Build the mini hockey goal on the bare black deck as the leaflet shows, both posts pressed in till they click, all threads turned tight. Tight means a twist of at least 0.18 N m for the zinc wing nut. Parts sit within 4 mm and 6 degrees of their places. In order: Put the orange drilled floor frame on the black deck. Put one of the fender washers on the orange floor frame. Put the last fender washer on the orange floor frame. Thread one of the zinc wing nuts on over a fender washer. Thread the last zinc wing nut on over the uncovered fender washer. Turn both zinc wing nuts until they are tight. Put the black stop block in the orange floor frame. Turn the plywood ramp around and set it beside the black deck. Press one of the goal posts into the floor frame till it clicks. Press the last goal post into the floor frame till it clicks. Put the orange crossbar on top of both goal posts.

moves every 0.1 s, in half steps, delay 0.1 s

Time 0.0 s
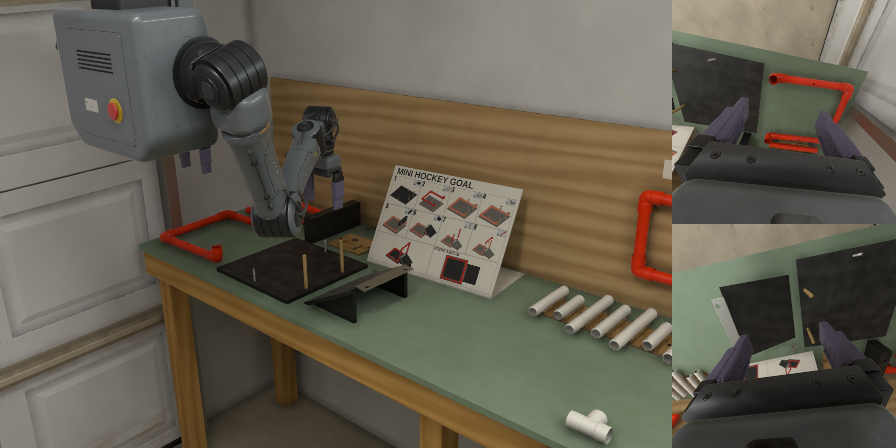C521 R486653683500600500429500571094e464628601 L392646750500600500429500571094e327548732

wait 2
L502502505502502501500
L505504513504504500500
L510506522509508500500
L513506530513510500500
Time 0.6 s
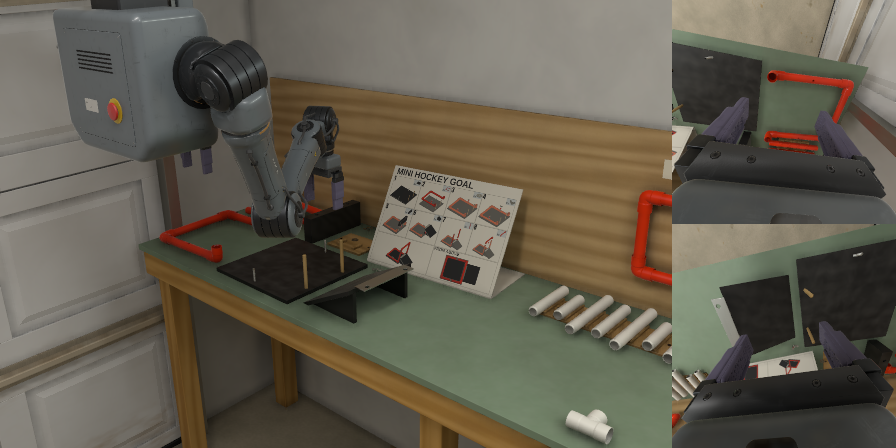C521 R486653683500600500429500571094e464628601 L393646752500600501430499572094e328548733

L517508539515512500500
L520510547519516502500e522510510
L526512554523518502500e522514510
L529514557525520503500e525514512
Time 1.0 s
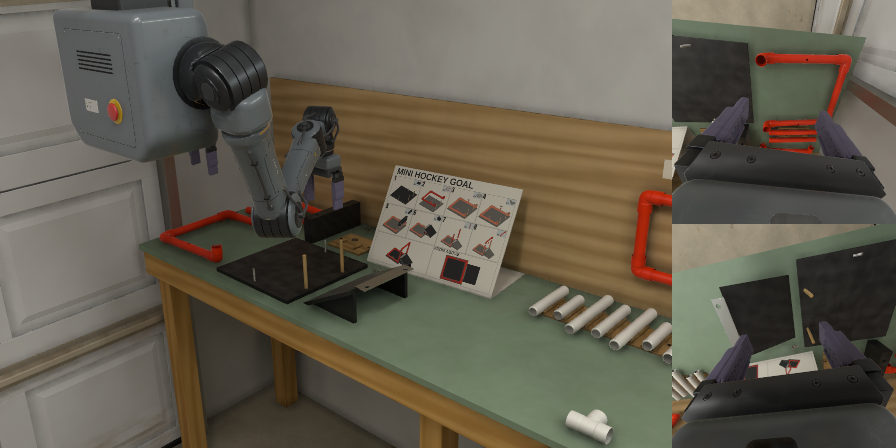C521 R486653683500600500429500571094e464629601 L397648761500599515439488579094e332549734

Re500498500 L533512561527522504500e530516511
L538512566530524507500e534522511
L539514568533526509500e535526510
L542514567534526511500e540528509
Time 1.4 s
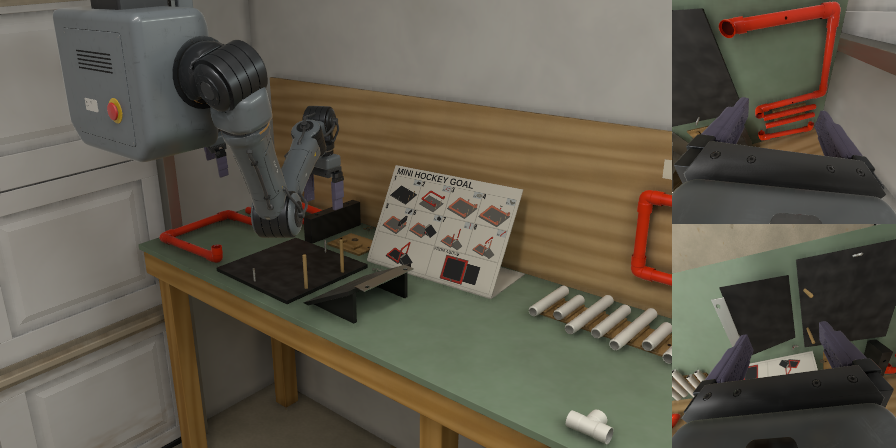C521 R486653683500600500429500571094e464628601 L405651776500593536455468583094e339552737

L543514566535524514500e544532509
L546516563538524517500e545542507
L542518557539522520500e542548504
L537520548538520524500e543556498
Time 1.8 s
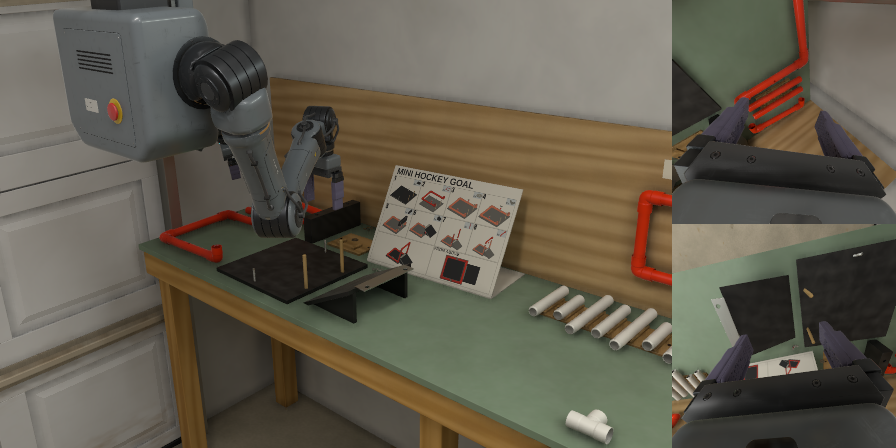C521 R486653683500600500429500571094e464628601 L413654789499582557473445579094e349560739

L531520538538516528500e543562493
L525522527537510530500e543568489
L518524515534504531500e540574481
L510524502529494529500e536578475
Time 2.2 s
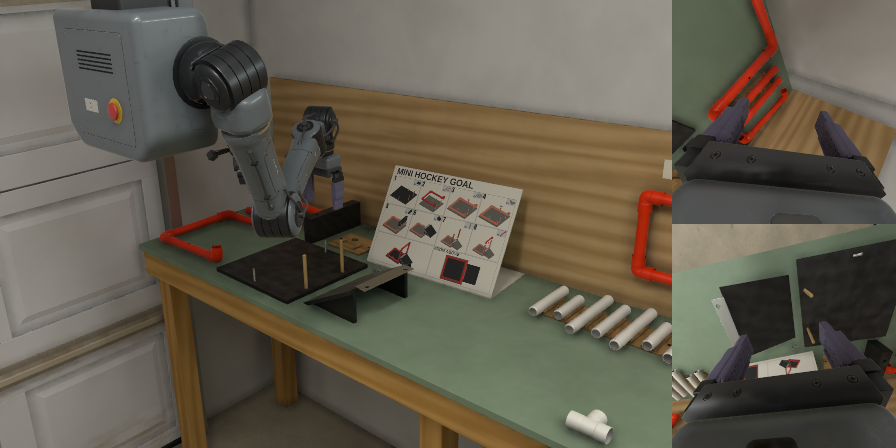C521 R486653683500600500429500571094e464628601 L420660798490560579498420560094e358573738

L503520493523484522500e531576470
L500512487516476509500e521570468
L499502488509470495500e511558470
L498494495504468482500e505542476
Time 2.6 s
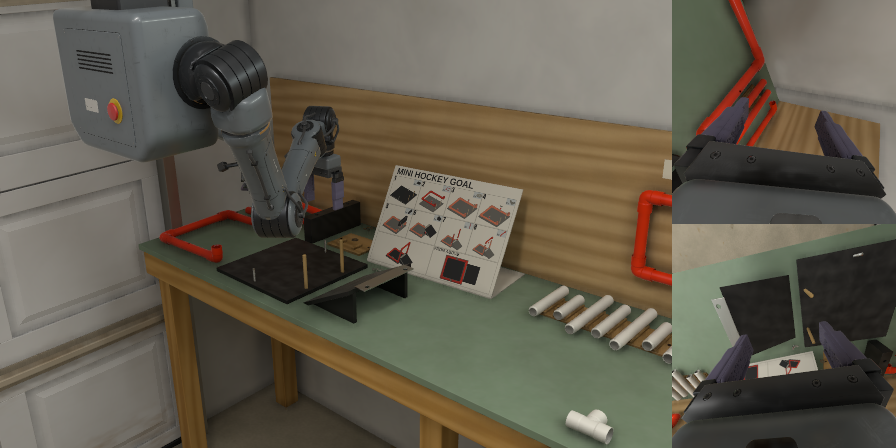C521 R486653683500600500429500571094e464628601 L421663796471546584501412548094e365590731

L495488502501466474500
L490486508501462470500
L483488508499460469500
L480492506497460468500e490532478
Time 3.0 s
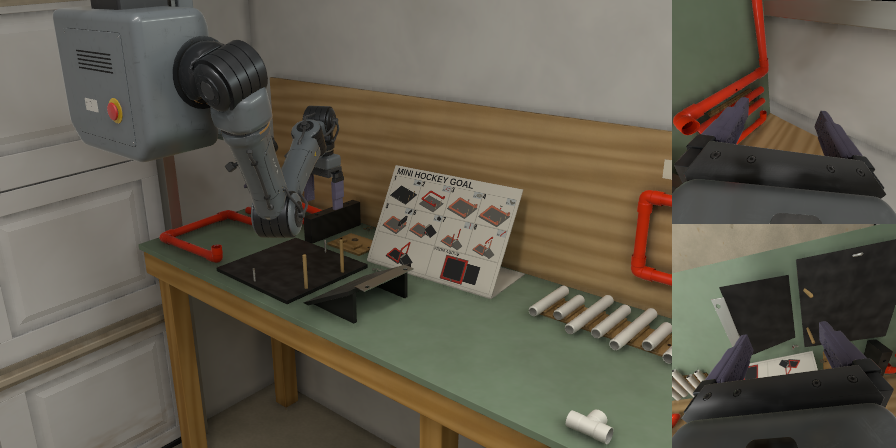C521 R486653683500600500429500571094e464628601 L419661797459553574470415544094e366598726

L479496503495460467500
L482498501494462464500
L489500499495462463500
L494502499493462462500
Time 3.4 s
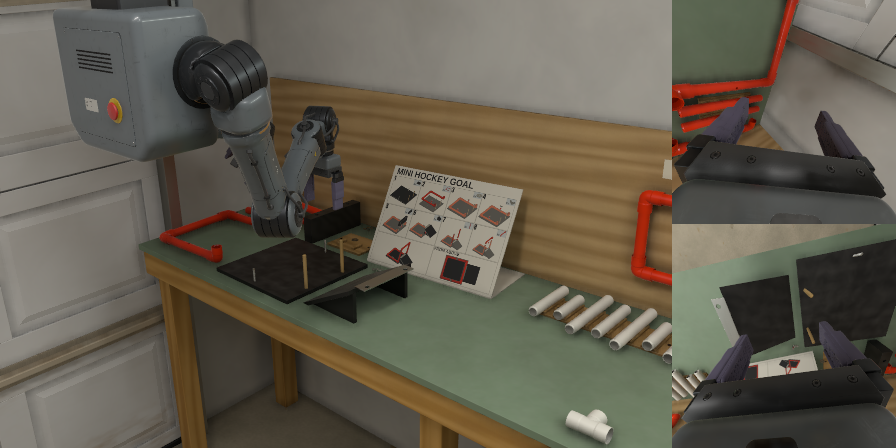C521 R486653683500600500429500571094e464628601 L415660797454567558438429533094e365605721

L495506498491464461500
L492508498491464461500
L485512500491464461500
L476516500492462464500e501532465
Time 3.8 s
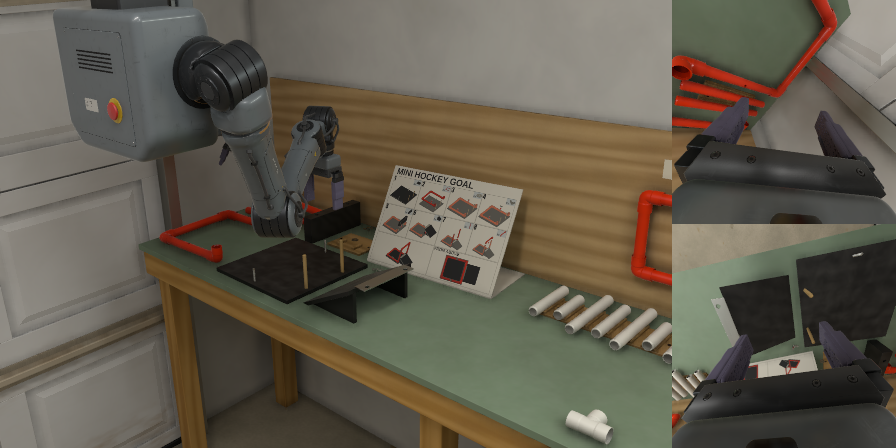C521 R486653683500600500429500571094e464628601 L413662797463583541413454515094e367611715

L466520498492460465500
L459524492492462470500
L451526493493462473500
L445530490492462474500
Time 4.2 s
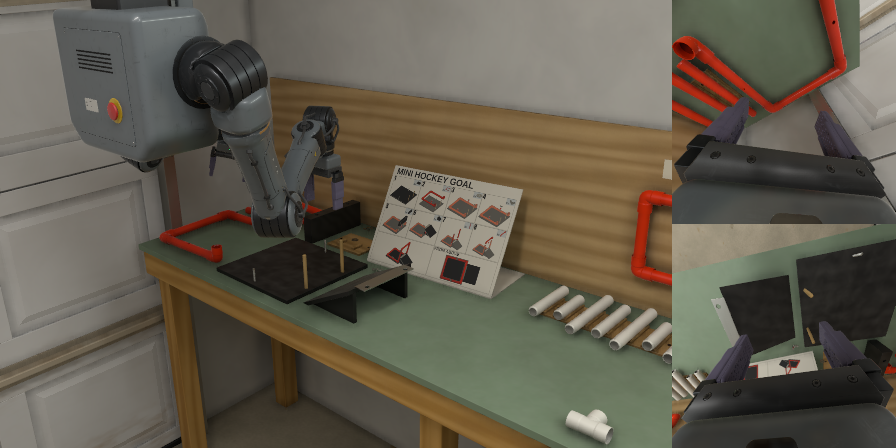C521 R486653683500600500429500571094e464628601 L405666796475593527403478489094e367618708

L443534485490462478500
L442536482491464481500
L439536479492466483500
L440538477491468485500
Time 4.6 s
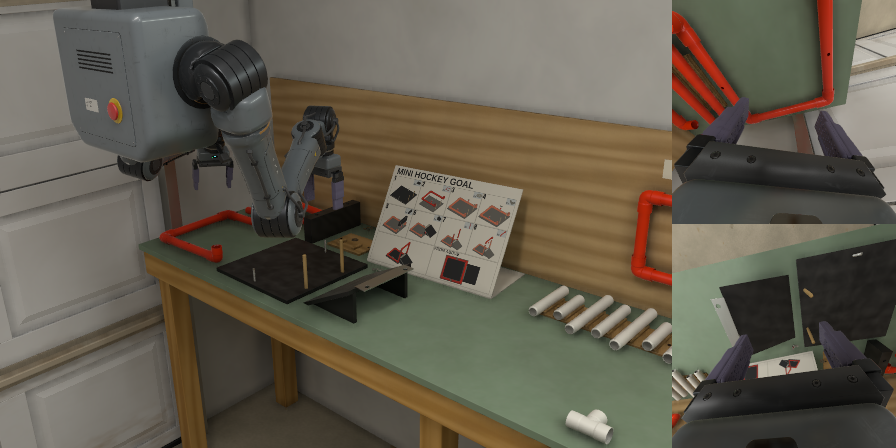C521 R486653683500600500429500571094e464628601 L392674792486598514408493462094e367623701

L443536476491468485500
L445536475492470488500
L449534472493474490500
L451530473494476493500
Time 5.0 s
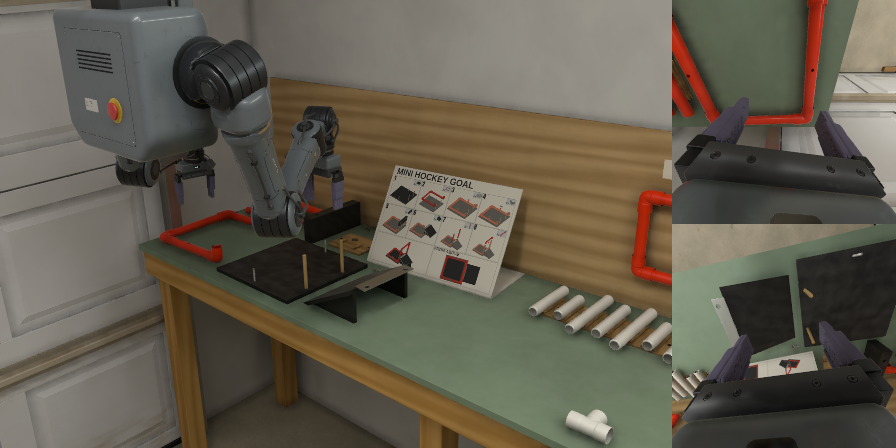C521 R486653683500600500429500571094e464628601 L381681787494600507417499444094e367626695

L458526476494480495500
L463522479495482496500
L470518480497484497500
L477516483497488497500
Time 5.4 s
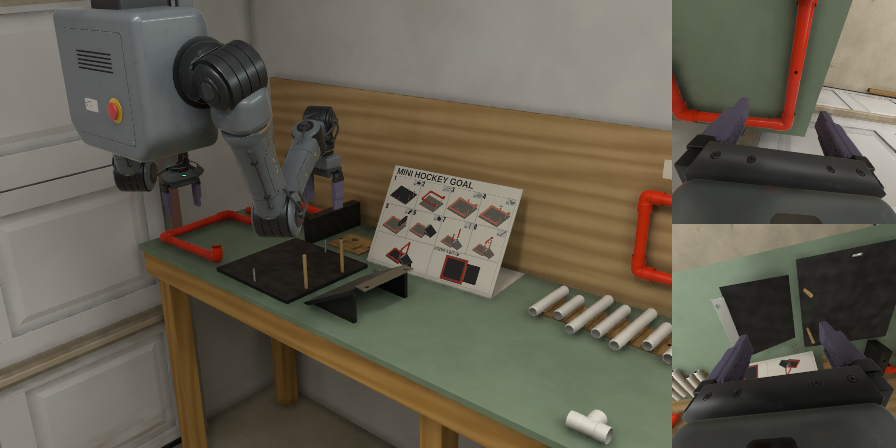C521 R486653683500600500429500571094e464628601 L371688781498600502429500430094e366628690

L483512488497492497500
L490506493498496499500
L495502498
L498500499
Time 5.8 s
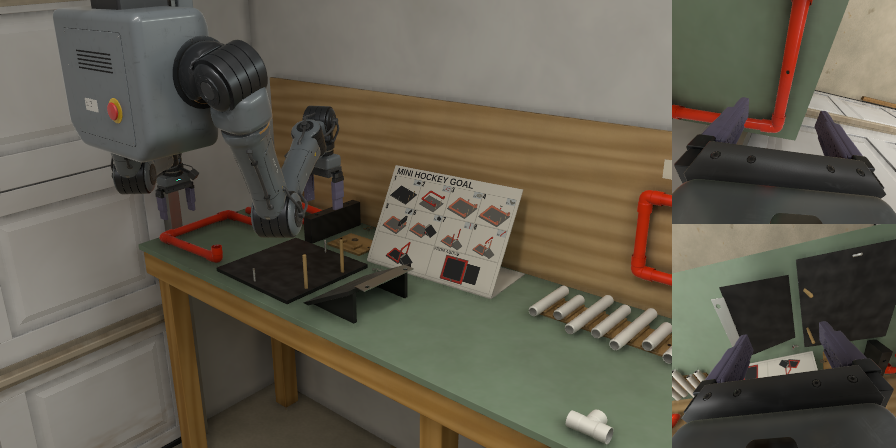C521 R486653683500600500429500571094e464628601 L368690779500600500433500426094e366629688

hold
hold
L500512500500500500460
L500524500500500500460
L500540500500500500460
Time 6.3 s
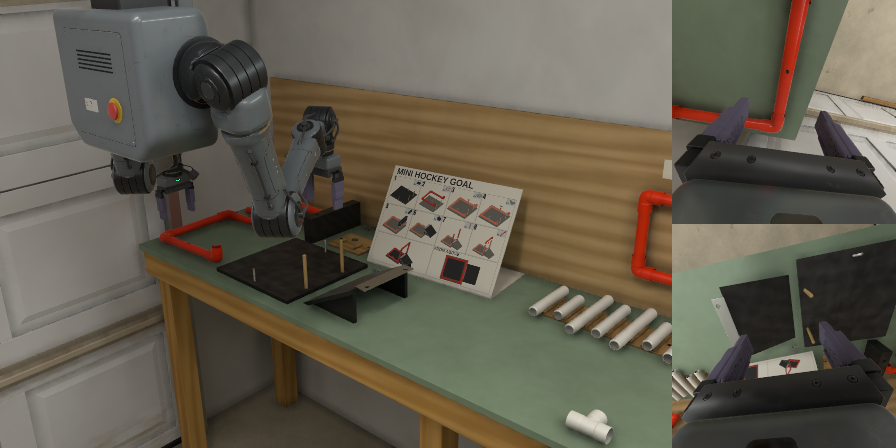C521 R486653683500600500429500571094e464628601 L367691779500600500432500426094e366629688

L502552501
L500544500
L500528500
L499514502500500500460
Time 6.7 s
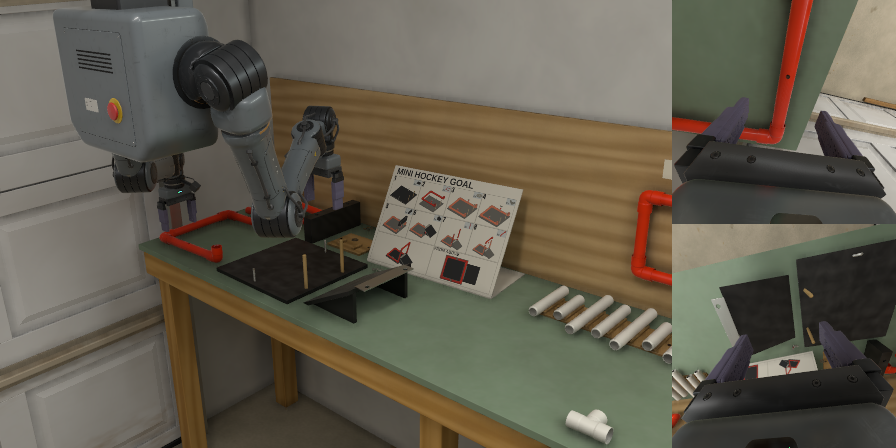C521 R486653683500600500429500571094e464628601 L368700778500600500432500426092e366629690

L502504501500500500469
L502500501
hold
hold
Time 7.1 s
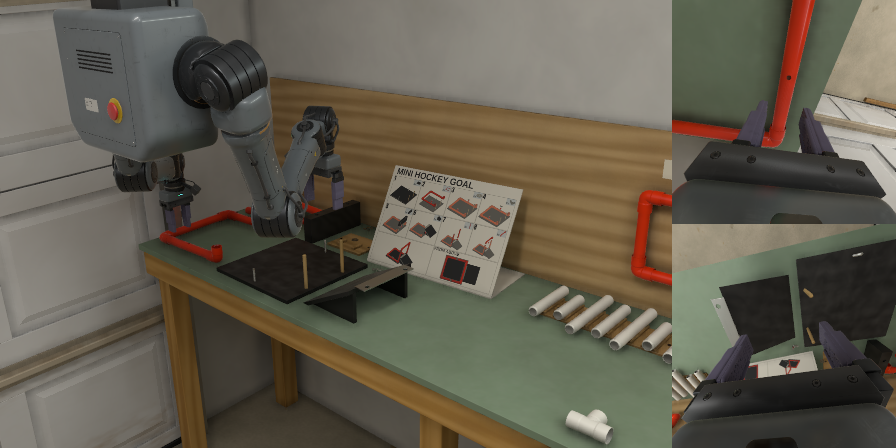C521 R486653683500600500429500571094e464628601 L368702779500600500432500426046e366629690

hold
L500510500
L500522500
L499536502
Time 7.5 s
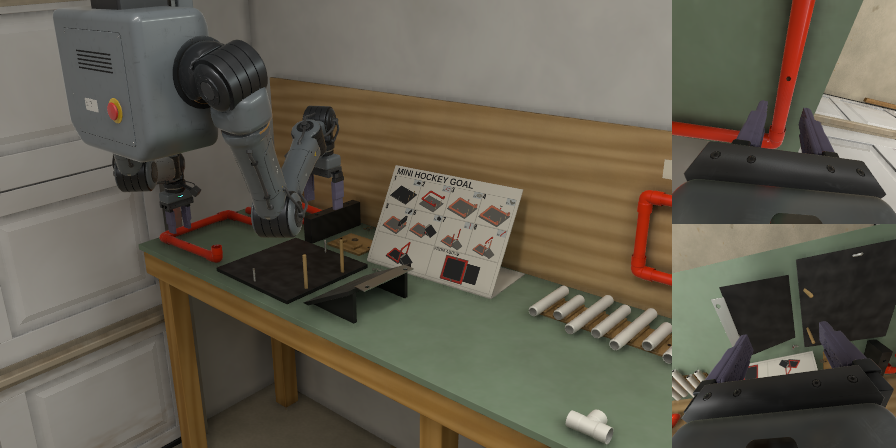C521 R486653683500600500429500571094e464628601 L368703779500600500432500426046e366628690

L499548502
L500552500
L500546500
L500534500
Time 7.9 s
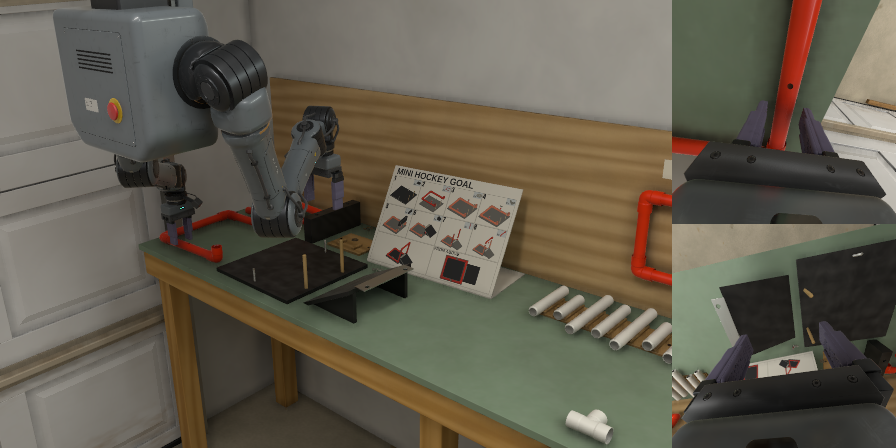C521 R486653683500600500429500571094e464628601 L368713779500600500432500426046e367627694

L500522500
L500510500
hold
hold
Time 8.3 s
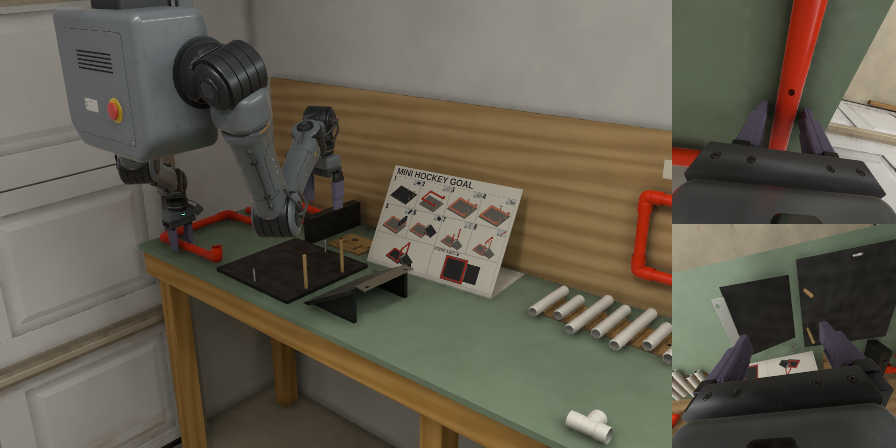C521 R486653683500600500429500571094e464628601 L367718779500600500432500426046e367625697

L500500500500500500460
L500500500500500500460
L500500500500500500460
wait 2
L500500500500500500467
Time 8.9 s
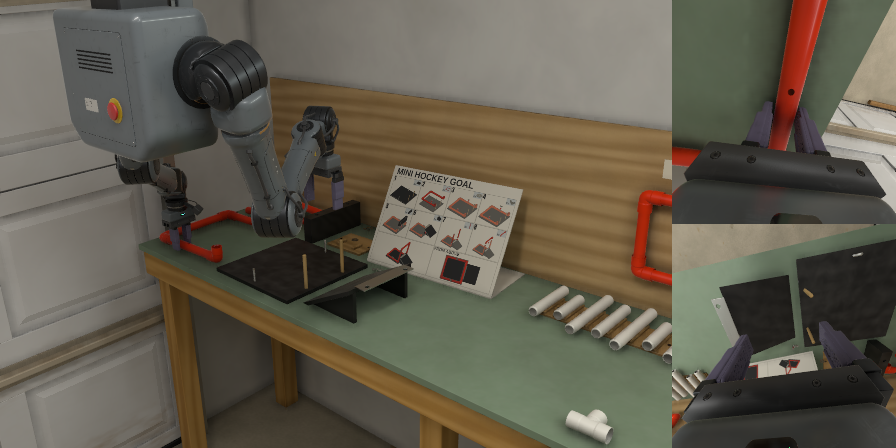C521 R486653683500600500429500571094e464628601 L367718779500600500432500426033e367625697

hold
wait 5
L500490500
L500478500
L501460503
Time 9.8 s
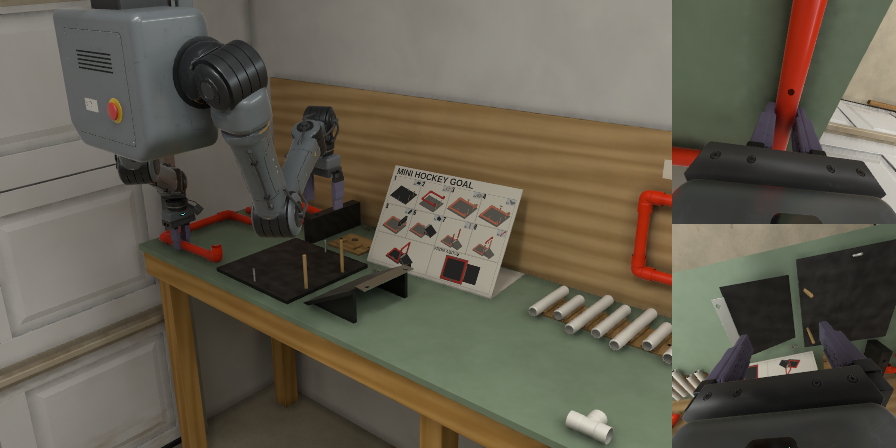C521 R486653683500600500429500571094e464628601 L367718778499600499433499426026e367626696

L502450505
L501454503
L500468500
L501484503
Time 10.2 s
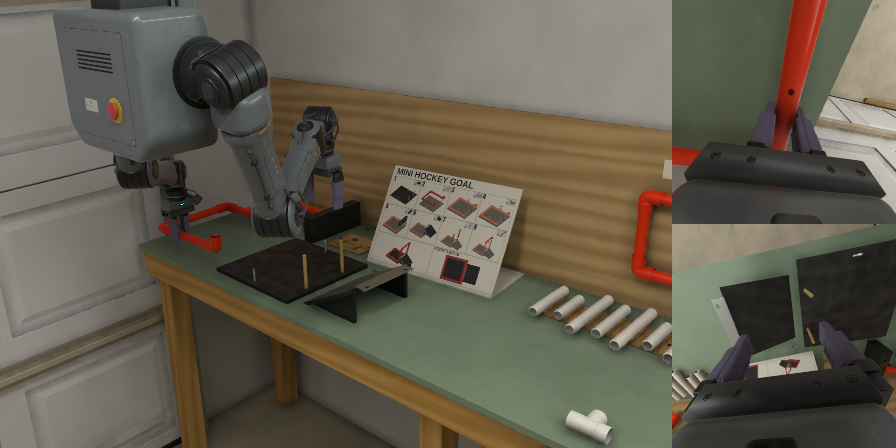C521 R486653683500600500429500571094e464628601 L367709778499600499432498426026e366627693

hold
hold
L501498503504500495500
hold
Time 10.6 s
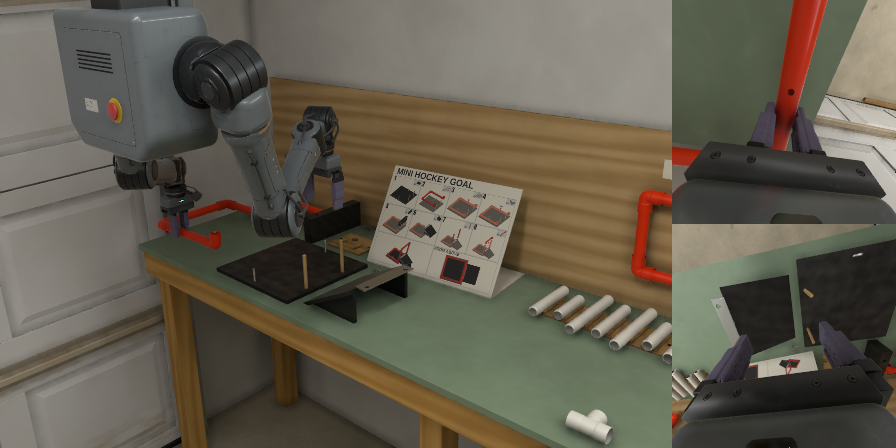C521 R486653683500600500429500571094e464628601 L367707779499600499432498426026e366628692

hold
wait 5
L501496503
hold
L501498503503500497500
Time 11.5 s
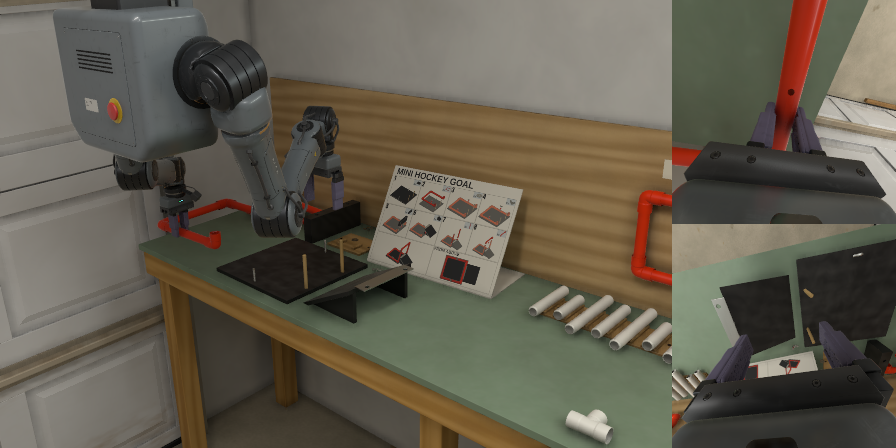C521 R486653683500600500429500571094e464628601 L367707779500600500432499426026e366628692

L501498503
L501496503
L501486503502500496500
L502472501502502495500
L509450495501504494500
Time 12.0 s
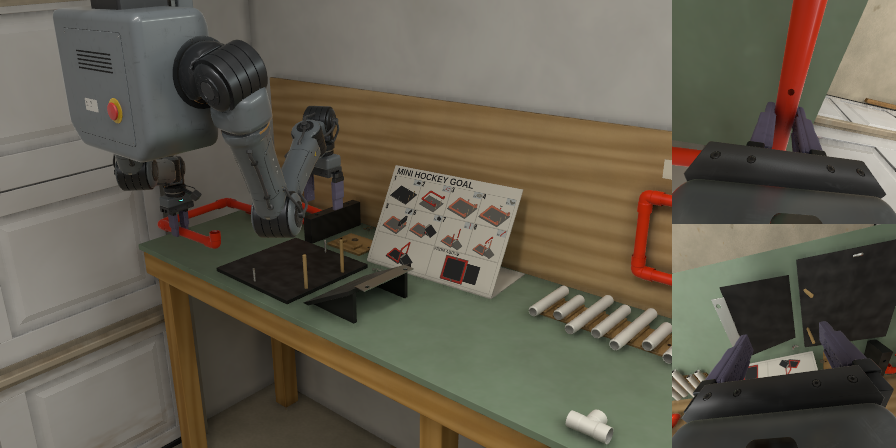C521 R486653683500600500429500571094e464628601 L367706779500600500432500426026e366628691

L519432487497506497500
L544432472498506499500
L570444453500506500500
L588468437500506500500
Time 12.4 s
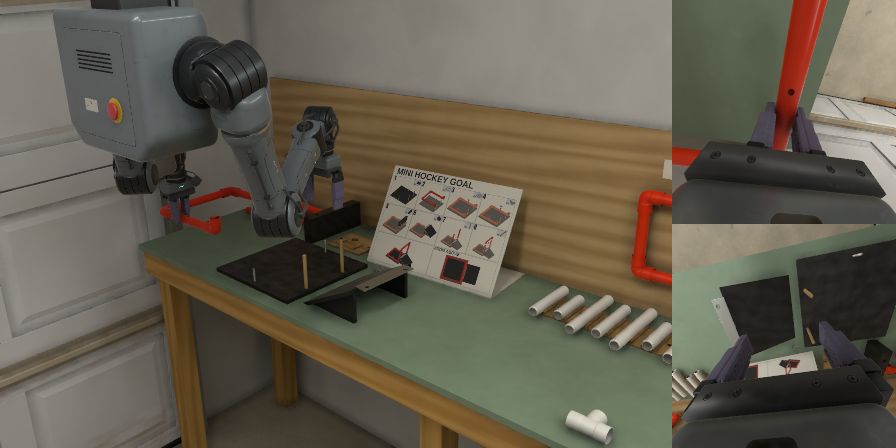C521 R486653684500600500429500571094e464628601 L372693776501600498430500429026e368630686

L593484432502504501500
L592492430503504499500
L591496427504504495500
L587500425504504495500
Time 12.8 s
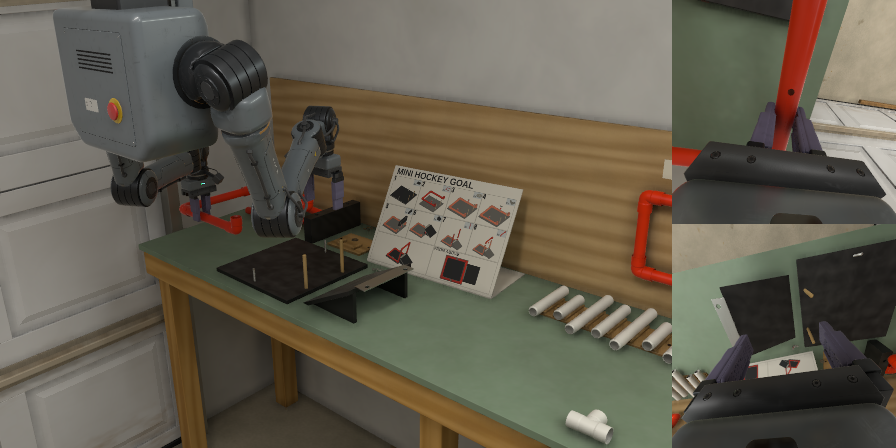C521 R486653683500600500429500571094e464628601 L392689761499600498427498431026e368634674

L586500423504504495500
L584502422504504495500
L583502419502504495500
L581506418502502495500
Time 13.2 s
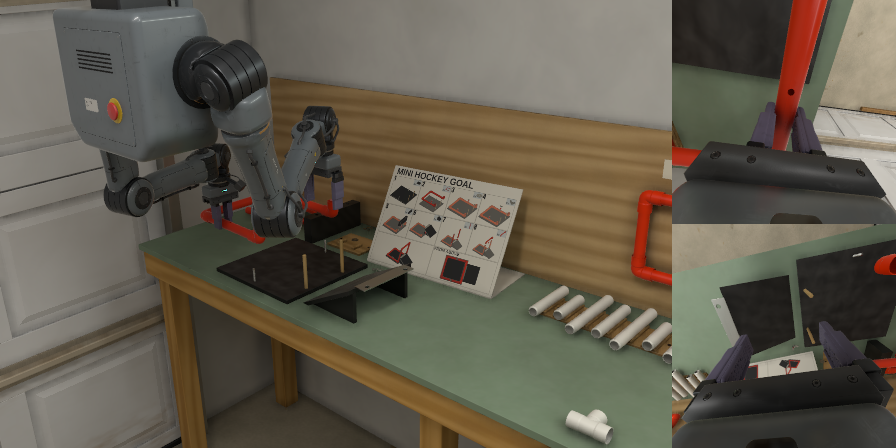C521 R486653683500600500429500571094e464628601 L411689743500600501426501433026e367635664

L578510421
L567518430501498498500
L555522446499496497500
L537520466499496497500
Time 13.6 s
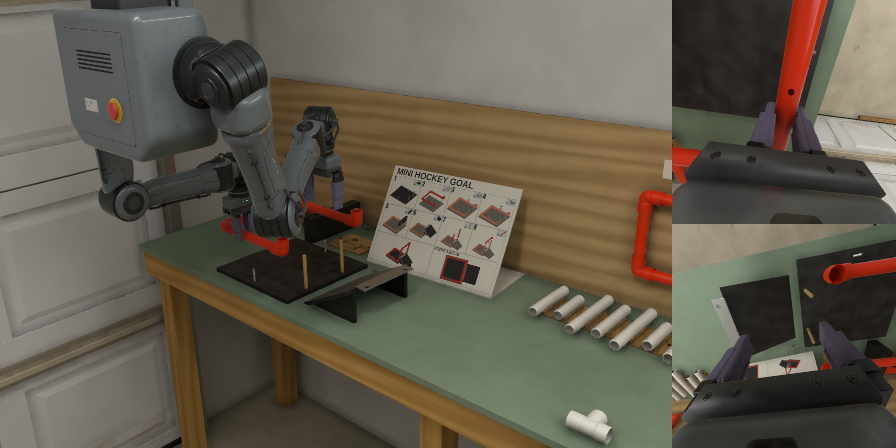C521 R486653683500600500429500571094e464628601 L426692728501600501426502433026e366636660

L523514484501496498500
L509508495
hold
hold
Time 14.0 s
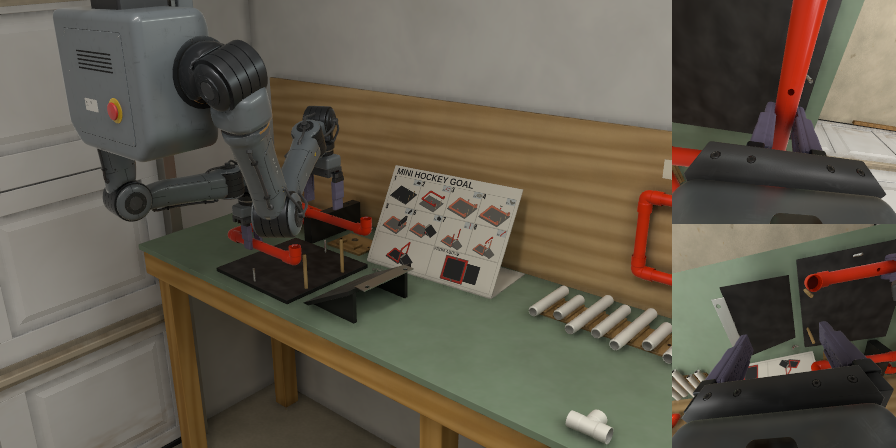C521 R486653683500600500429500571094e464628601 L433696721500600500428500430026e368636660

hold
hold
L497504497501500498500
L493510492
L488518488
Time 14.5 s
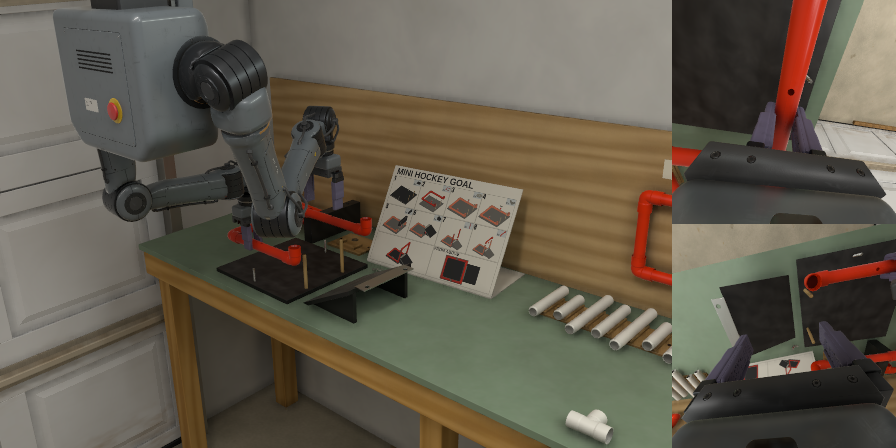C521 R486653683500600500429500571094e464628601 L433697721500600500428500430026e368636659

L483522484
L481526480
L483524484500502500500
L487518490
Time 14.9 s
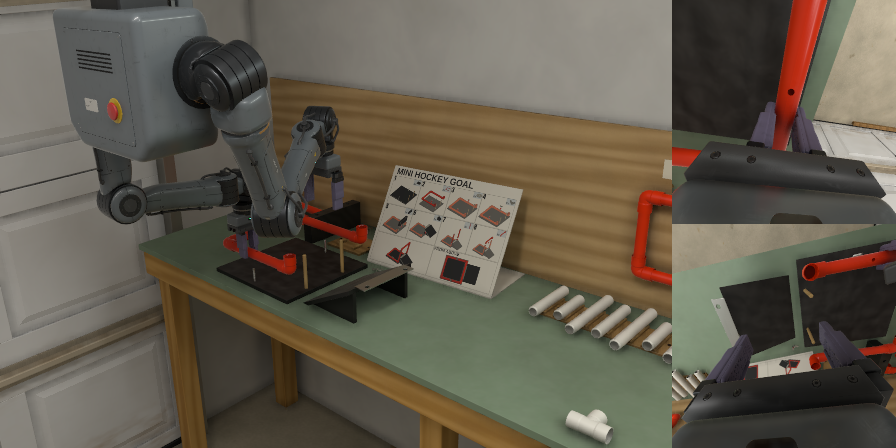C521 R486653683500600500429500571094e464628601 L429702717500600500428500430026e366636655

L489512491
L494506495
hold
hold
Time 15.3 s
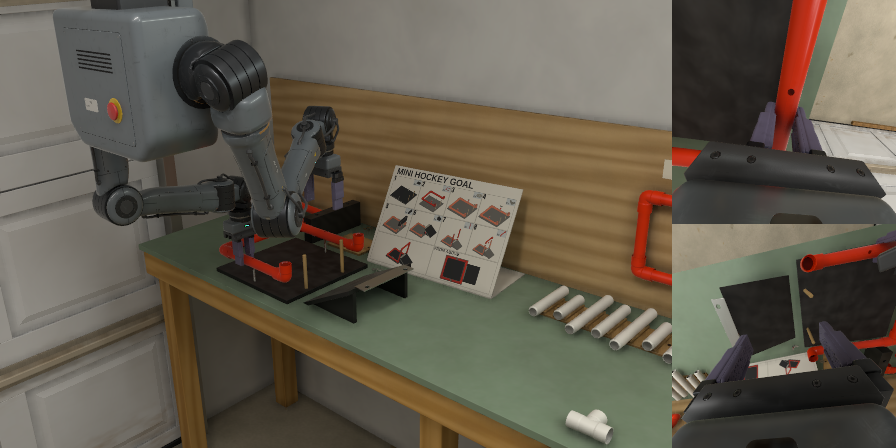C521 R486653683500600500429500571094e464628601 L427705714500600500428499431026e364636653

hold
L502504501
L502510501
L502512501
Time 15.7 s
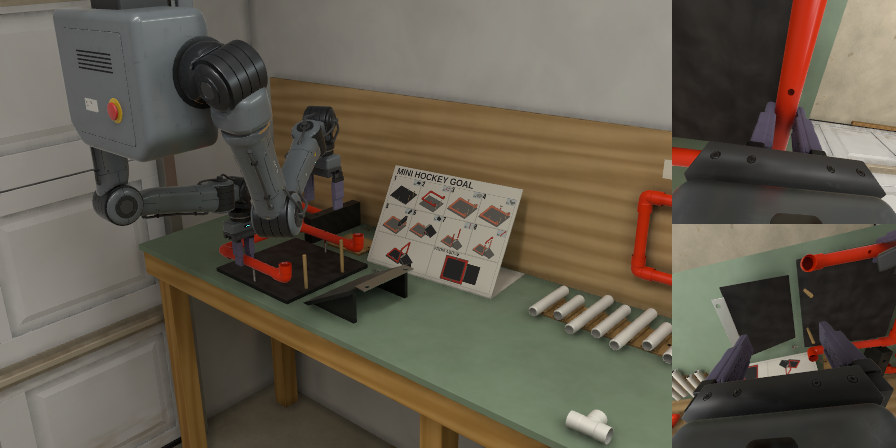C521 R486653683500600500429500571094e464628601 L427706715499600500428499431026e364636653

L500512500
L500510500500498500500
L500508500
hold
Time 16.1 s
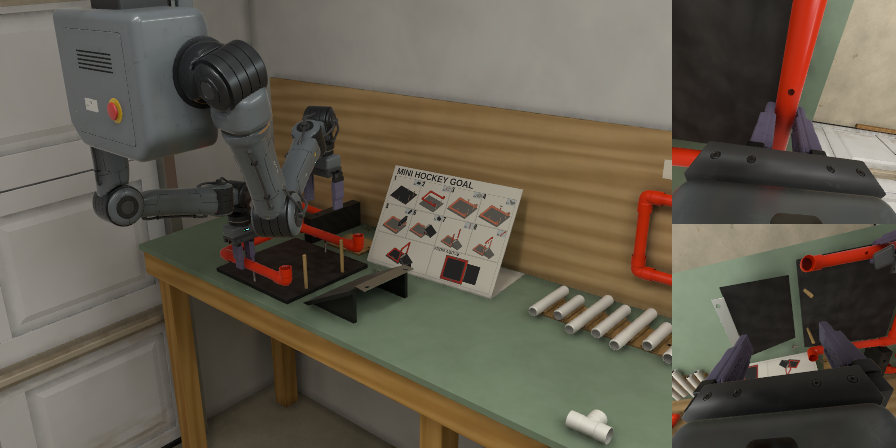C521 R486653683500600500429500571094e464628601 L427708715502600501428503431026e365636650

hold
hold
hold
L500498500
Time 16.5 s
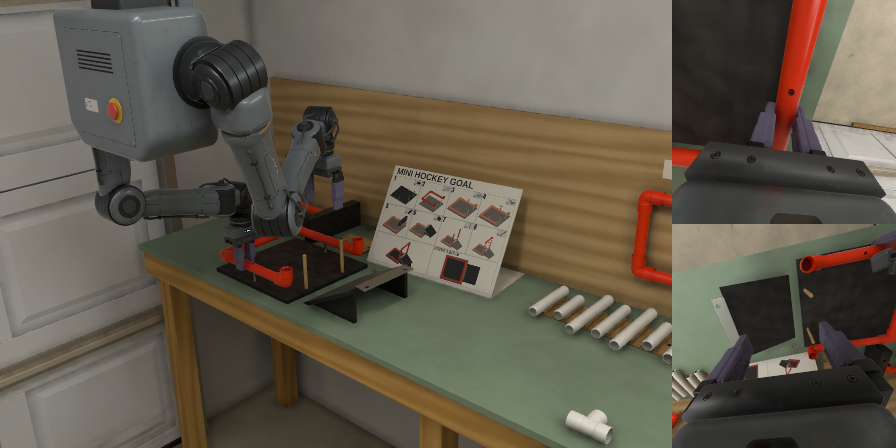C521 R486653683500600500429500571094e464628601 L427709715500600500428499430026e366636652

hold
hold
L502506501
L502516501e501500503
